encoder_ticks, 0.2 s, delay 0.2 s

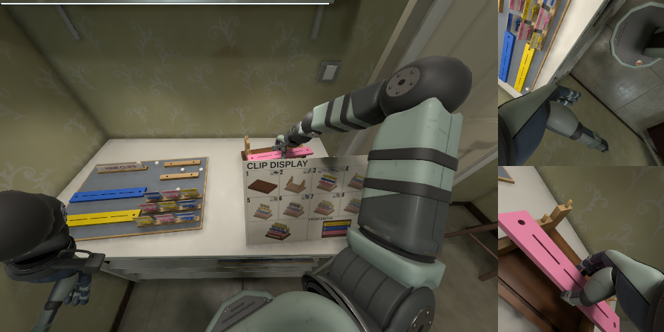R joints 147 31 -5 105 13 2 -20, 543 -387 119, 1 0 -100, 97 -23 1, 40, tips 15 11 105, 19 63 106, 3 63 107, -10 76 102. L joints 162 23 41 133 70 -51 -31, 265 248 226, -71 44 -55, -62 0 79, 81, tips 13 10 103, 18 -89 104, 3 -90 105, -11 -90 102. Torso joints 715. Base. Head -26 47. Camera 126 -36 607, 61 -30 -73, -43 -90 0
3720,2396,1995,3239,2191,2066,1819,40,15,11,105,19,63,106,3,63,107,-10,76,102,3890,2314,2511,3565,2845,1471,1690,81,13,10,103,18,-89,104,3,-90,105,-11,-90,102,715,0,0,2048,1755,2583

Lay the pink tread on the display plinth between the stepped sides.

3716,2395,1997,3240,2191,2070,1820,25,15,21,104,19,59,106,3,57,105,-10,77,102,3890,2314,2511,3565,2845,1471,1690,81,13,10,103,18,-89,104,3,-89,105,-11,-90,102,715,0,0,2048,1755,2583
